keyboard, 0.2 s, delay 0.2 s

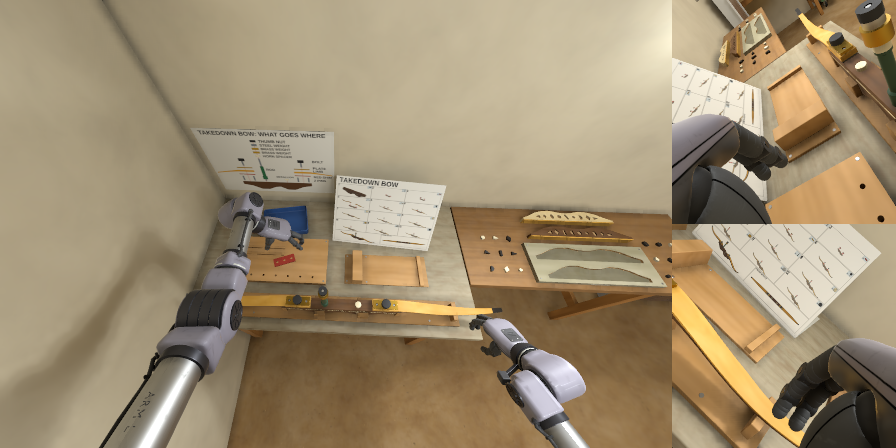R 433 801 97, 0 100 0, -13 0 99, 45, tips 15 17 124, 23 77 125, 5 77 125, -11 40 66, -27 37 60. L -184 769 388, 0 100 0, -100 0 -9, 96, tips 15 12 123, 26 -105 124, 5 -106 125, -11 -40 66, -27 -37 60. Base. Head 0 58. Camera 968, 0 85 53, 100 0 0

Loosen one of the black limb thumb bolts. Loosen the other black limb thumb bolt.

R> a18 r3 w13 q7 L> a1 r3 s31 e5 x2 thumb 0 -5 1 index -1 6 1 middle 0 6 0
